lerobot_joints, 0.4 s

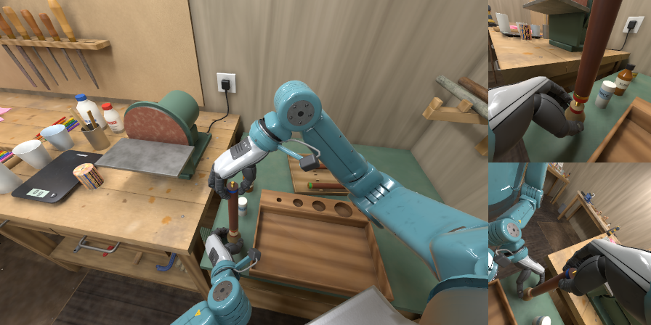R joints 47 31 -27 125 77 -96 -16, 387 -109 254, 5 4 -100, 16 99 4, 17, tips 14 30 124, 21 61 125, 4 63 125. L joints 22 4 -76 95 -38 -75 135, 395 -98 29, 45 -60 -67, -80 -60 0, 33, tips 15 -20 124, 21 -68 126, 4 -69 125. Torso joints 340. Base. Head -22 44. Camera 133 -31 599, 67 -27 -69, -38 -93 0
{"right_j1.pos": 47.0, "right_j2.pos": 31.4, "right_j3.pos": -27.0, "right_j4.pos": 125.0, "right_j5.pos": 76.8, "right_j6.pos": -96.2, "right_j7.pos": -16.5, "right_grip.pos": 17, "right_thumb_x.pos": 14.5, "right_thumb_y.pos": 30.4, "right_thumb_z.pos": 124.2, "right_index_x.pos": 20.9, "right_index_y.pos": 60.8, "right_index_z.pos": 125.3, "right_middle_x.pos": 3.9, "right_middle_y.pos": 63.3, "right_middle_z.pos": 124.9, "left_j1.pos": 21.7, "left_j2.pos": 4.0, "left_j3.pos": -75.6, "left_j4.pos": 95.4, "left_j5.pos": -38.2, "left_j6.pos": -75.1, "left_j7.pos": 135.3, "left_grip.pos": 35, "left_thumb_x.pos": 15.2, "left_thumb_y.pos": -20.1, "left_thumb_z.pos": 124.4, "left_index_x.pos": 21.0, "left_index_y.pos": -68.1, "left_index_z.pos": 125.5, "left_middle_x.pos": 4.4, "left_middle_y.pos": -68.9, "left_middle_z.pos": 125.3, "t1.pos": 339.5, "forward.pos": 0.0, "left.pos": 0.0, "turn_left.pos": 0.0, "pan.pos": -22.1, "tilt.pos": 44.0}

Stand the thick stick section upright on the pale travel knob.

{"right_j1.pos": 46.7, "right_j2.pos": 31.5, "right_j3.pos": -27.1, "right_j4.pos": 125.1, "right_j5.pos": 76.6, "right_j6.pos": -96.1, "right_j7.pos": -16.6, "right_grip.pos": 2, "right_thumb_x.pos": 17.0, "right_thumb_y.pos": 49.6, "right_thumb_z.pos": 117.9, "right_index_x.pos": 20.1, "right_index_y.pos": 47.6, "right_index_z.pos": 120.5, "right_middle_x.pos": 4.3, "right_middle_y.pos": 55.2, "right_middle_z.pos": 121.4, "left_j1.pos": 21.7, "left_j2.pos": 3.9, "left_j3.pos": -75.7, "left_j4.pos": 95.0, "left_j5.pos": -38.3, "left_j6.pos": -75.0, "left_j7.pos": 135.5, "left_grip.pos": 19, "left_thumb_x.pos": 16.4, "left_thumb_y.pos": -50.0, "left_thumb_z.pos": 115.5, "left_index_x.pos": 20.0, "left_index_y.pos": -48.4, "left_index_z.pos": 119.3, "left_middle_x.pos": 4.0, "left_middle_y.pos": -59.1, "left_middle_z.pos": 121.8, "t1.pos": 339.5, "forward.pos": 0.0, "left.pos": 0.2, "turn_left.pos": 0.0, "pan.pos": -22.1, "tilt.pos": 44.0}
